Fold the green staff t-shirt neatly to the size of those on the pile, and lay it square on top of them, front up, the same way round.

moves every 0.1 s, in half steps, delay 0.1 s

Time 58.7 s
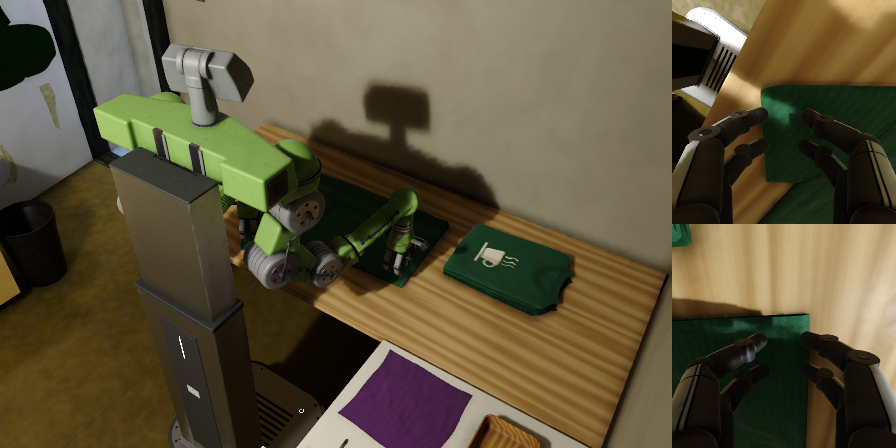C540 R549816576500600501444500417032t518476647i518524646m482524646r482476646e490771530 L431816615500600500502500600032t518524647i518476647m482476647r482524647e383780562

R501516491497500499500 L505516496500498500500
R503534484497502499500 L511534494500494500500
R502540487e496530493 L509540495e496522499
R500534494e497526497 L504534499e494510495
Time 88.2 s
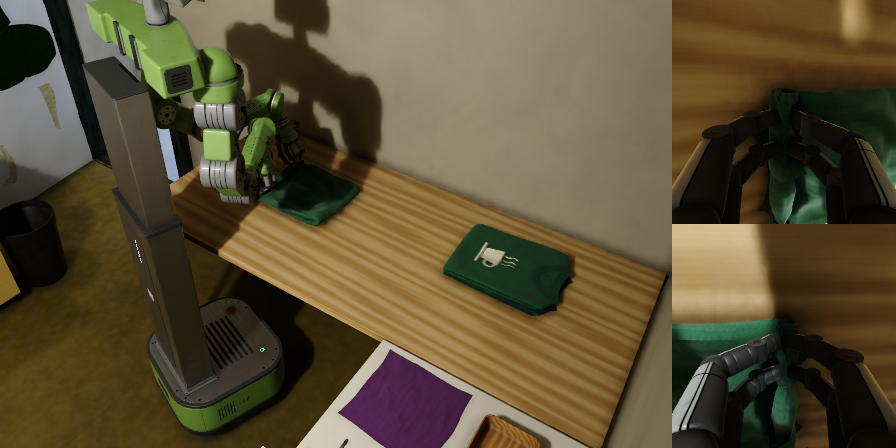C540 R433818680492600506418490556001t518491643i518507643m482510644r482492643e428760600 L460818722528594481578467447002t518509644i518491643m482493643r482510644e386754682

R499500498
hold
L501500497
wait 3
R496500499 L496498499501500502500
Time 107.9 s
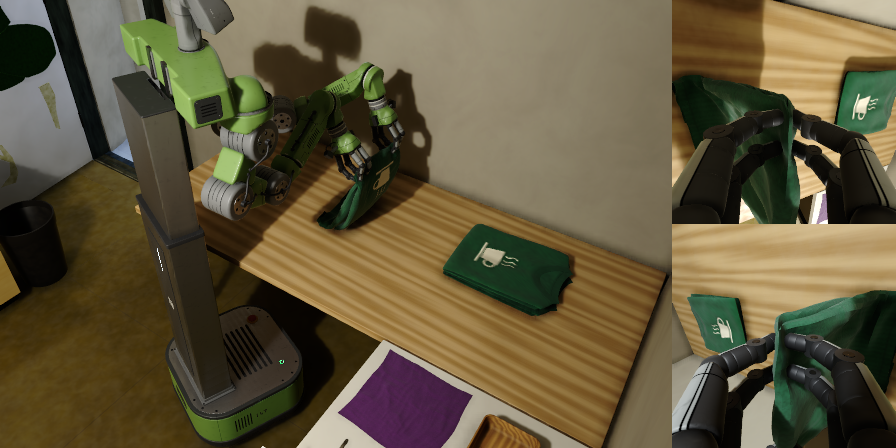C540 R521766627545587478429549551002t518490644i518508643m482509644r482490644e453745584 L549766668534592481577461449002t518510644i518492642m482492643r482512645e456734667

R543454476496498493500 L543454476496496489500
R541454477498500492500 L541456477496496489500
R541456477498500492500r500541469 L539456477499496490500
R539456477498498494500 L538454475499496490500r500457468
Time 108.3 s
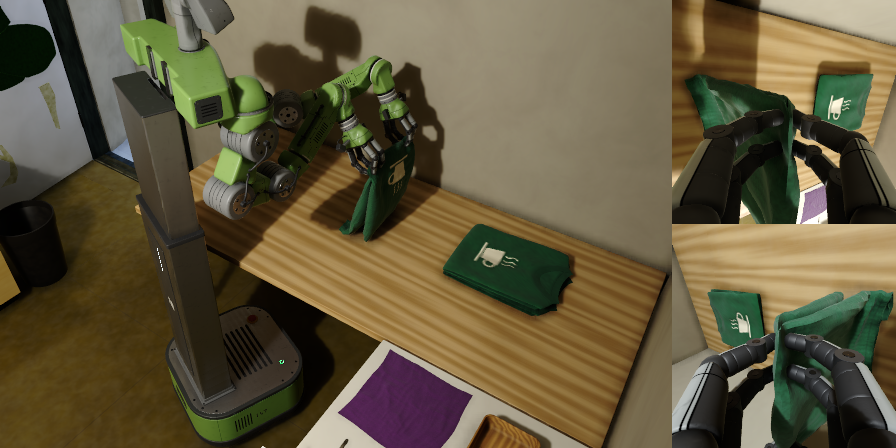C540 R531756622548584476431553549002t518490644i518508643m482509644r482490644e457744587 L559756663541589479575455451002t518510644i518492642m482492643r482512645e462728665

R537458478 L536456476498494488500
R535458478499498496500 L535458478498494488500
R533460479 L531460480499494490500
R531460480499498498500 L529462480499494490500
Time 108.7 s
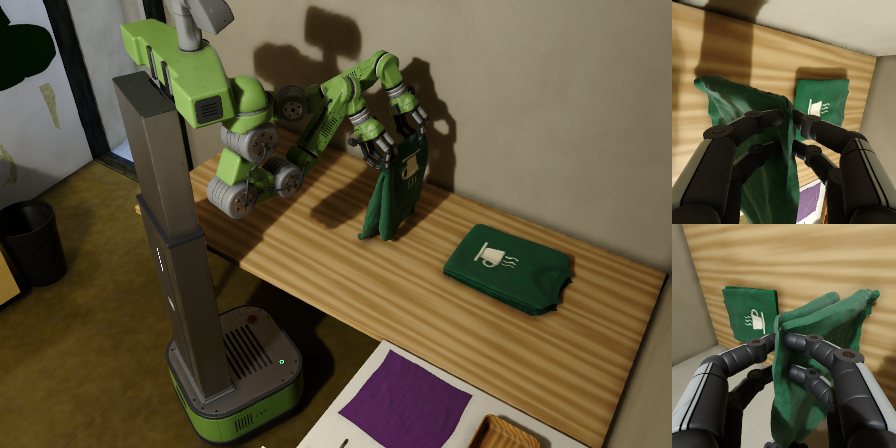C540 R540748617551583476432555548002t518490644i518508643m482509643r482490644e463741589 L568747658548586480573449454002t518510644i518492642m482493643r482512645e466722663

R529462480499498498500 L528464483499494490500
R526464483501498497500 L528464483499494490500
R524466484501498497500 L524466484500494492500
R522468485 L520468485498494492500
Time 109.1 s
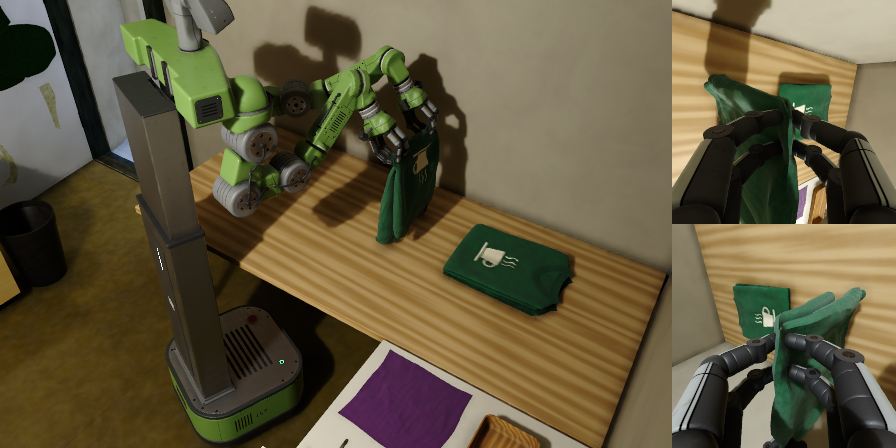C540 R547740613551583477431556547002t518490644i518508643m482509643r482490644e468738590 L575740653554582482571444458002t518510644i518492642m482493643r482512645e469716660

R519472488 L519470486498494492500
R515474489499498498500 L515474489500494492500
R506482494 L506484494
hold
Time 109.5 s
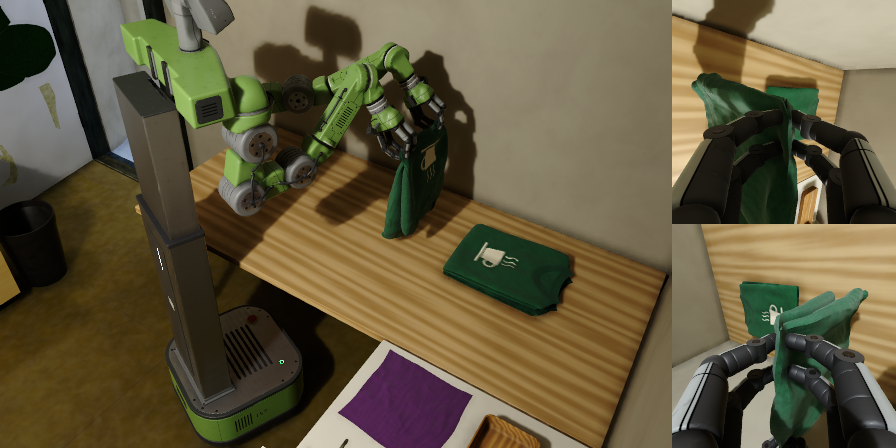C540 R552735610552583478431556546002t518490644i518508643m482509643r482490644e472735591 L579735651557580483570441461002t518510644i518492642m482493643r482512645e471712658

L496498501
R496498501
hold
hold
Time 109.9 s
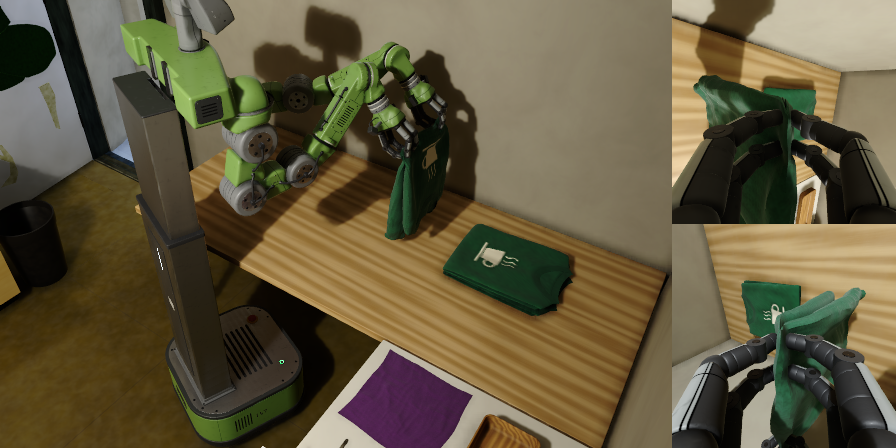C540 R552734609552582478431556546002t518490644i518508643m482509643r482490644e473734591 L580734650559579484570440461002t518510644i518492642m482493643r482512645e471712658

hold
hold
hold
hold
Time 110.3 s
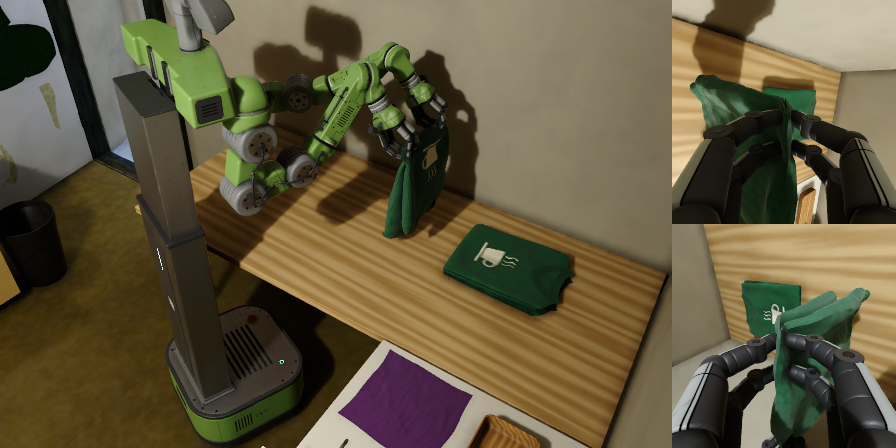C540 R553734609552582478431556546002t518490644i518508643m482509643r482490644e473734591 L580734650559579484570440461002t518510644i518492642m482493643r482512645e471712658

hold
hold
hold
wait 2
B502496500
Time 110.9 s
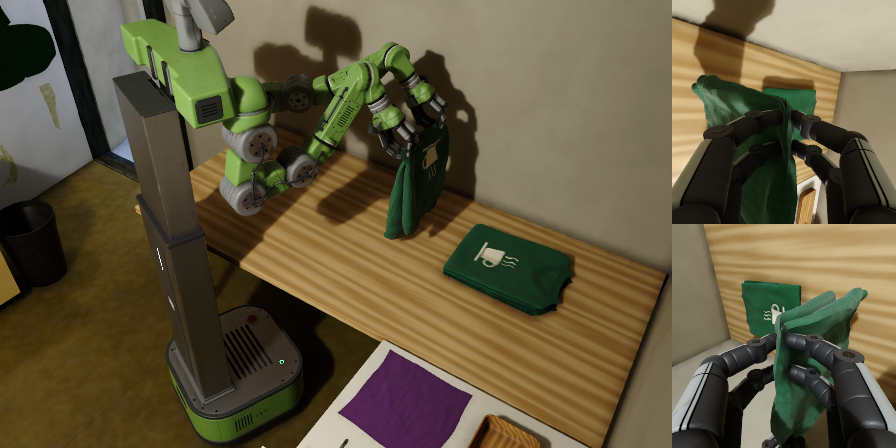C540 R553734609552582478431556546002t518490644i518508643m482509643r482490644e473734591 L580734650559579484570440461002t518510644i518492642m482493643r482512645e471712658

B506487500
B510476500
B515466500
B519458500
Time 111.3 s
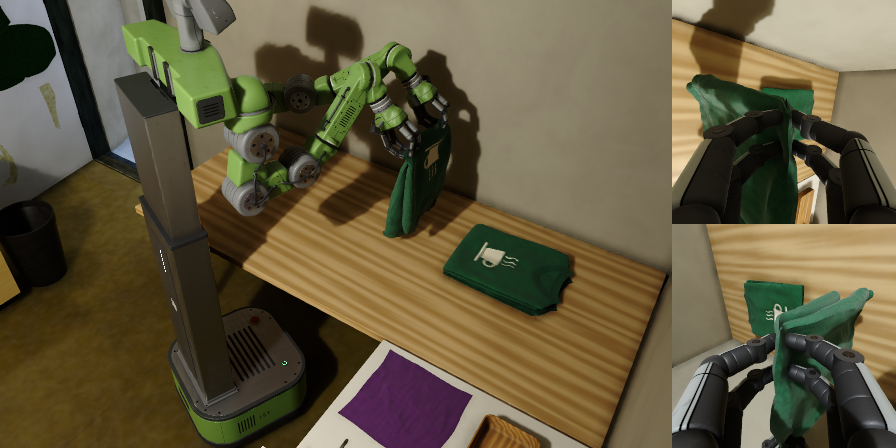C540 R555733608553582477432557546002t518490644i518508643m482509643r482490644e477734588 L583733648559579483570439462002t518510644i518492642m482493643r482512645e476712655

B522451500
B524446500
B525443501
B526443501
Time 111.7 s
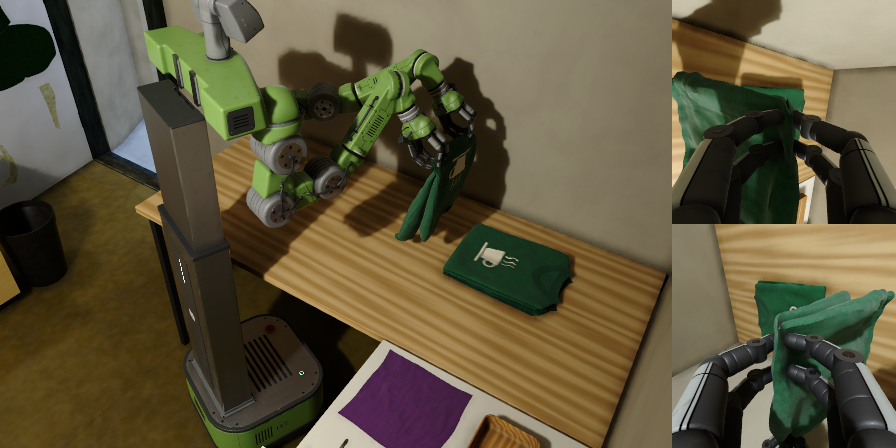C540 R575734595552582478431556546002t518490644i518508643m482509643r482490644e495734576 L603734635559579483570440461002t518510644i518492642m482493643r482512645e494712643

B525444500
B523447500
B521452500
B518459500
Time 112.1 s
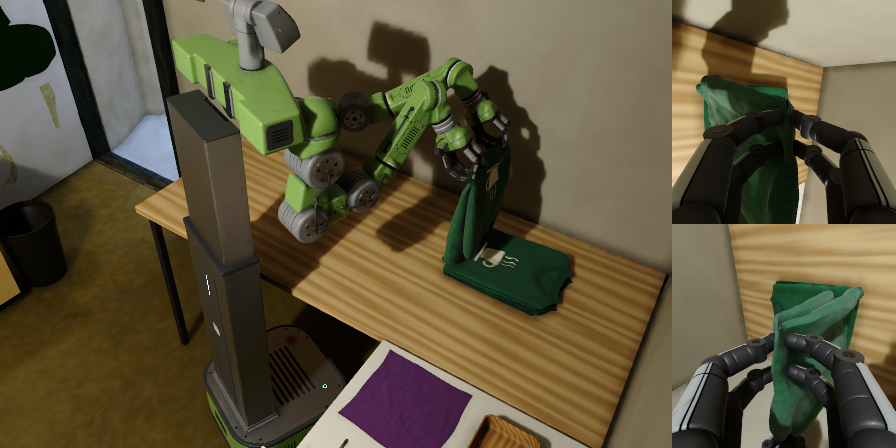C540 R597734580552582478431556546002t518490644i518508643m482509643r482490644e517734562 L625734621559579484570440461002t518510644i518492642m482493643r482512645e515712629

B514468500
B510478500
B505489500
hold
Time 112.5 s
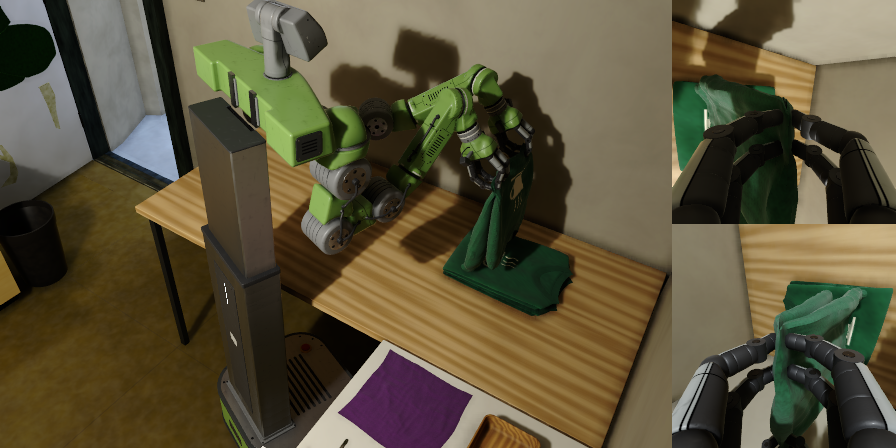C540 R610734571552582478431556546002t518490644i518508643m482509643r482490644e530734554 L638734612559579484570440461002t518510644i518492642m482493643r482512645e528712621

B500500500
B501499500
B501497500
B502496500
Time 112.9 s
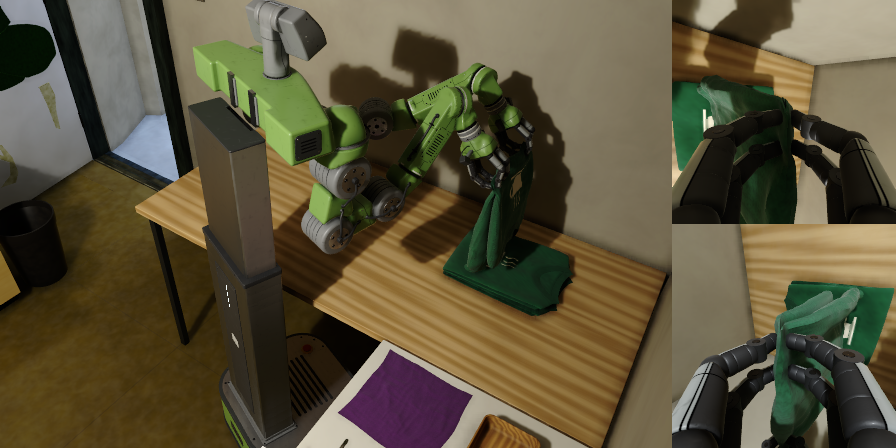C540 R610733572553582478431557546002t518490644i518508643m482509643r482490644e531734553 L637733613559579483570440462002t518510644i518492642m482493643r482512645e529712620

B502495500
B503494500
B503493500
B503493501
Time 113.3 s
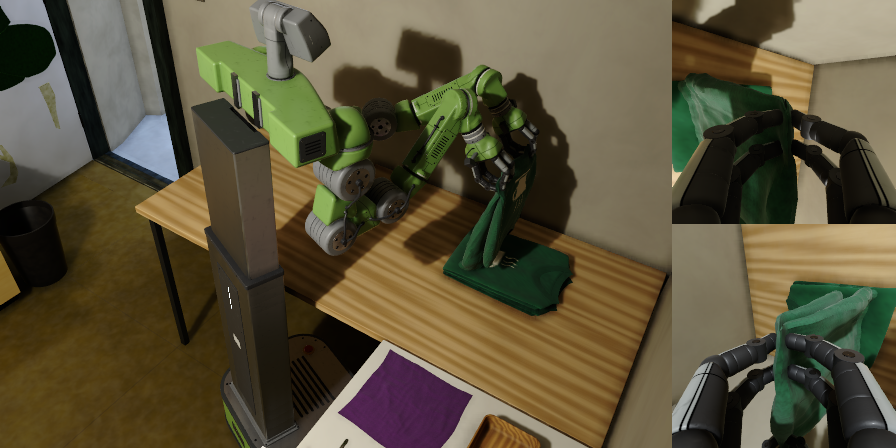C540 R613734570552582478431556546002t518490644i518508643m482509643r482490644e533734552 L641734611559579484570440461002t518510644i518492642m482493643r482512645e531712619

B503493501
B503493500
B504492499
B504491500
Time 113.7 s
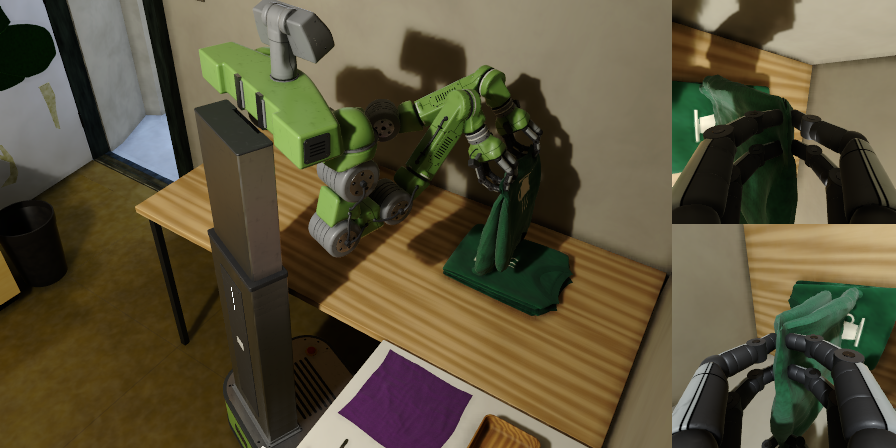C540 R615734569552582478431556546002t518490644i518508643m482509643r482490644e535734550 L643734610559579484570440461002t518510644i518492642m482493643r482512645e534712617

B504490500
B504490500
B504490500
B505490500
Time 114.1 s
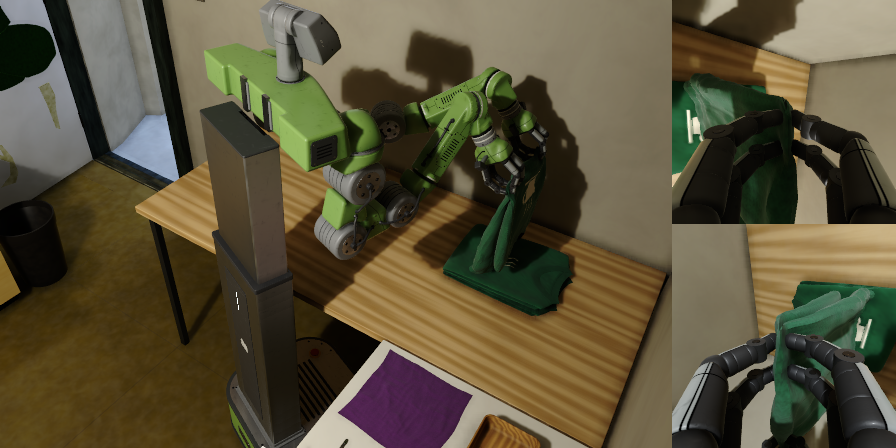C540 R619734566552582478431556546002t518490644i518508643m482509643r482490644e539734548 L647734607559579484570440461002t518510644i518492642m482493643r482512645e537712614

B505490500
B505490500
B504490500
B504490500
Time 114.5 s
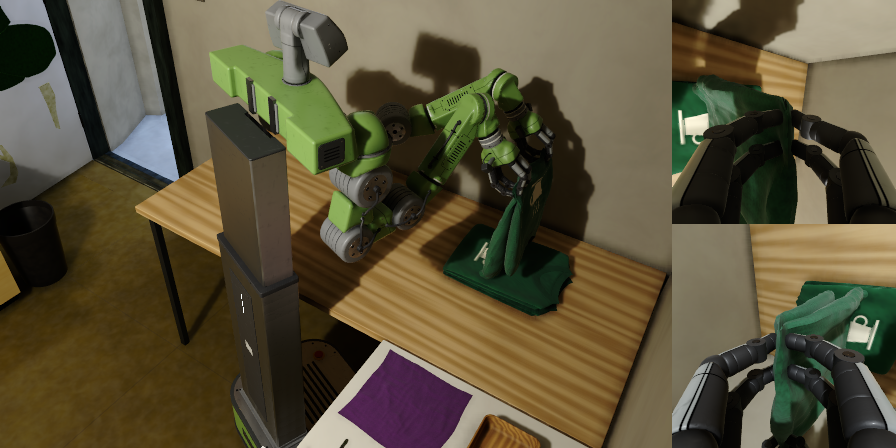C540 R623734564552582478431556546002t518490644i518508643m482509643r482490644e543734545 L650734605559579484570440461002t518510644i518492642m482493643r482512645e541712612

B504490500
B504490500
B504491500
B504492500
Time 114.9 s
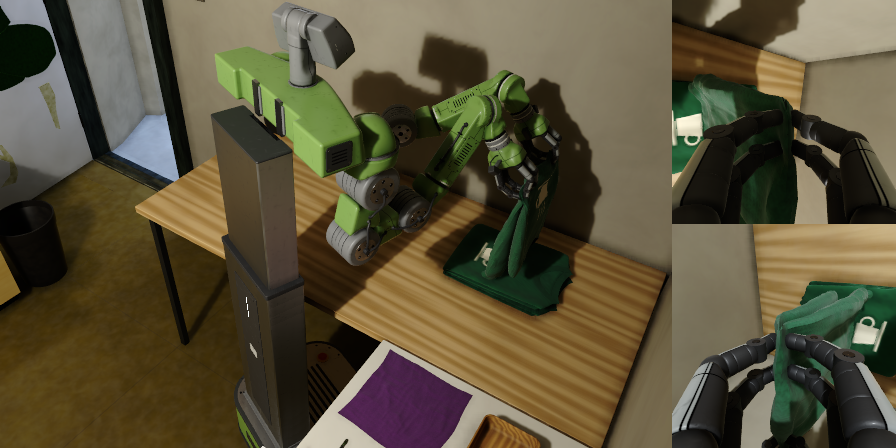C540 R626734561552582478431556546002t518490644i518508643m482509643r482490644e546734543 L654734602559579484570440461002t518510644i518492642m482493643r482512645e545712609

B504492500
B504492500
B503493500
B503494500
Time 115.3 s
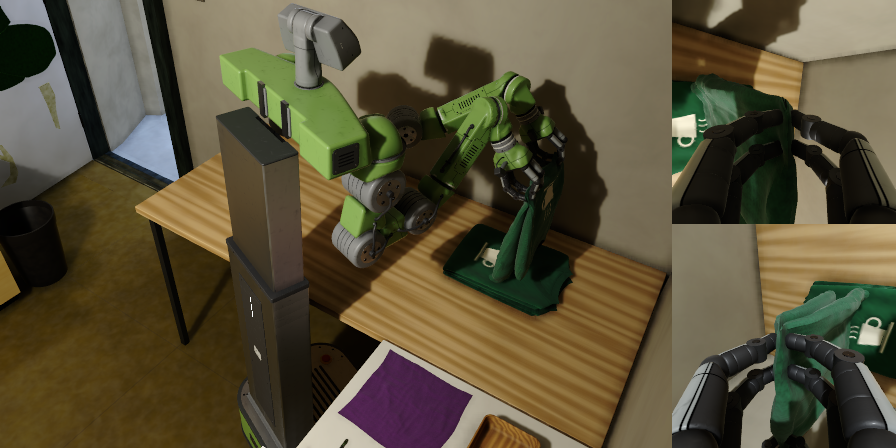C540 R629734559552582478431556546002t518490644i518508643m482509643r482490644e550734541 L657734600559579484570440461002t518510644i518492642m482493643r482512645e548712607

B502494500
B502495500
B502496500
B502497500
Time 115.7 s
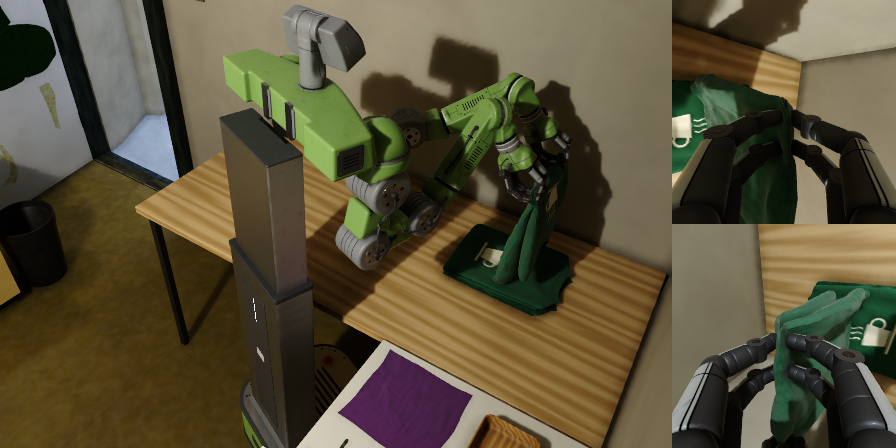C540 R632734557552582478431556546002t518490644i518508643m482509643r482490644e552734539 L660734598559579484570440461002t518510644i518492642m482493643r482512645e550712606

B501497501
hold
hold
hold
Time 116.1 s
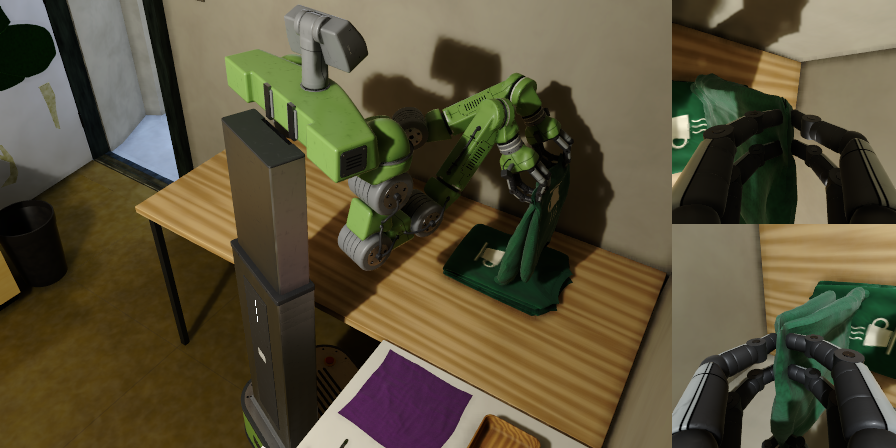C540 R633734557552582478431556546002t518490644i518508643m482509643r482490644e553734539 L661734598559579484570440462002t518510644i518492642m482493643r482512645e551712605

hold
hold
hold
hold
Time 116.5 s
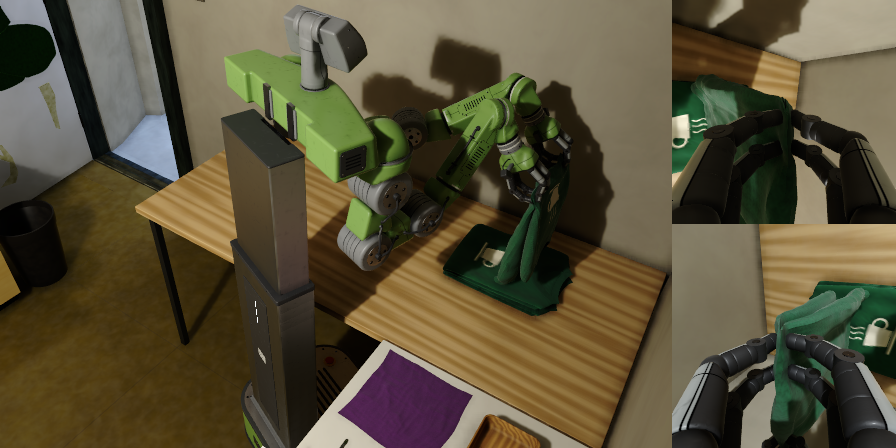C540 R633734557552582478431556546002t518490644i518508643m482509643r482490644e553734539 L660734598559579484570440462002t518510644i518492642m482493643r482512645e551712605

hold
hold
hold
hold
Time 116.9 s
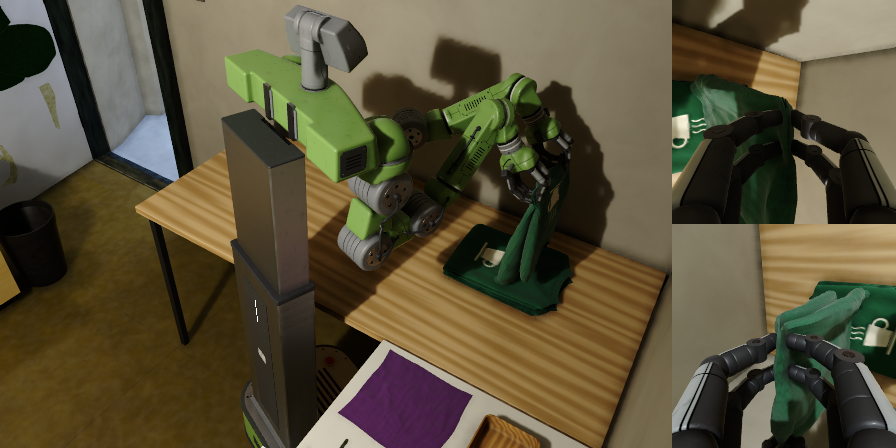C540 R633734557552582478431556546002t518490644i518508643m482509643r482490644e553734539 L661734598559579484570440462002t518510644i518492642m482493643r482512645e551712605

hold
hold
hold
hold
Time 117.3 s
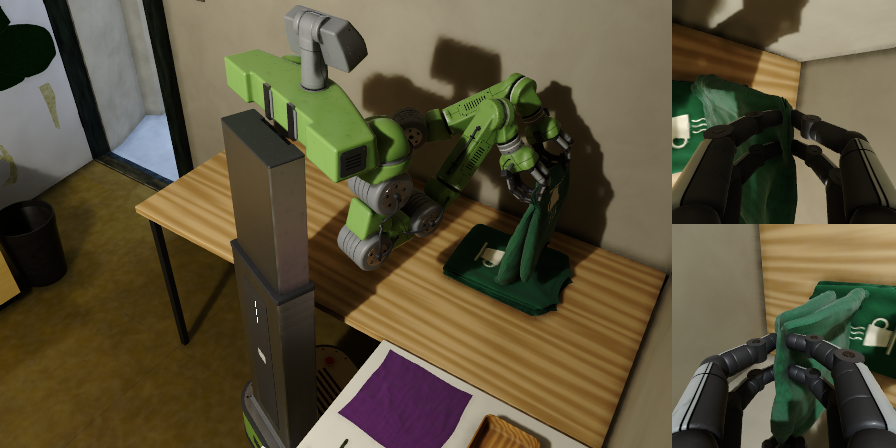C540 R633734557552582478431556546002t518490644i518508643m482509643r482490644e553734539 L660734598559579484570440462002t518510644i518492642m482493643r482512645e551712605

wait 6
R508498491501500502500 L504498492501498497500
R519498481501500504500e526502502 L515498483503496497500
R529498472501500504500 L523498474503494495500
R534498468502500506500 L528498470503494491500
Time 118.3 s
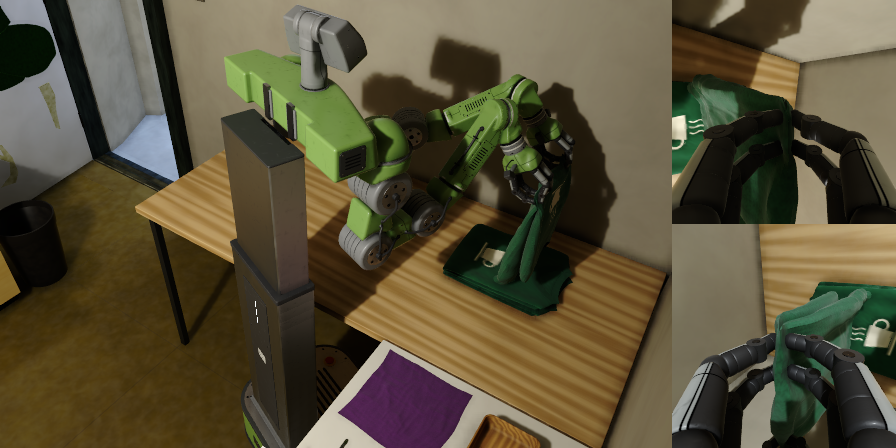C540 R634734556551583478430555546002t518490644i518508643m482509643r482490644e555734539 L661734597560579485570440462002t518510644i518492642m482493643r482512645e552711604

R537496465 L532500467503492489500
R539496463501500504500 L531500465502490487500
R540496462499498503500 L533500466500488485500
R542498461 L535502466499488484500
